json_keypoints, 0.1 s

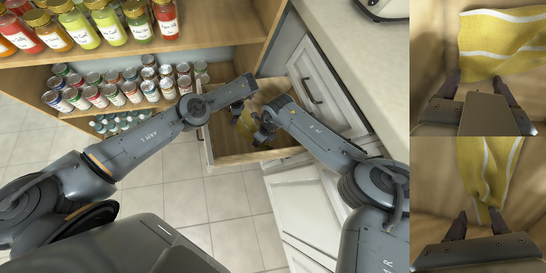R 556 -91 515, 0 -13 -99, 95 -32 4, 50. L 637 99 474, 0 -5 -100, -79 -61 3, 76. Base. Head 31 69. Camera 208 29 1185, 31 19 -93, 52 -85 0
{"right": {"points": [555.4, -75.3, 633.8, 522.3, -79.9, 513.3, 588.7, -102.3, 516.4]}, "left": {"points": [636.9, 105.0, 593.6, 599.0, 70.1, 475.0, 674.9, 128.9, 472.3]}, "base": [0.0, 0.0, 0.000], "head": [0.548, 1.201]}

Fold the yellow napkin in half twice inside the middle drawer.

{"right": {"points": [555.4, -75.1, 633.8, 522.2, -79.6, 513.3, 588.7, -102.0, 516.3]}, "left": {"points": [637.7, 104.4, 586.1, 600.1, 69.5, 467.5, 675.8, 128.5, 465.0]}, "base": [-0.1, 0.0, 0.000]}
